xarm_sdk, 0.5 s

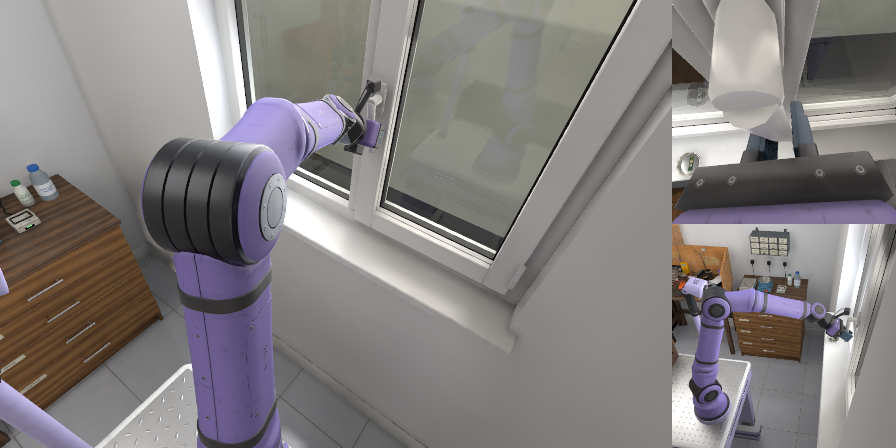R 878 143 1382, 84 -8 -54, 1 -99 16, 18. Camera 186 -204 1816, 62 38 -69, 58 -82 6
arm.set_servo_cartesian([878.3, 143.3, 1381.9, 163.2, -55.6, 14.5])
arm.set_gripper_position(161)

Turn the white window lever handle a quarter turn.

arm.set_servo_cartesian([879.6, 104.7, 1399.7, 130.2, -44.4, 39.9])
arm.set_gripper_position(0)
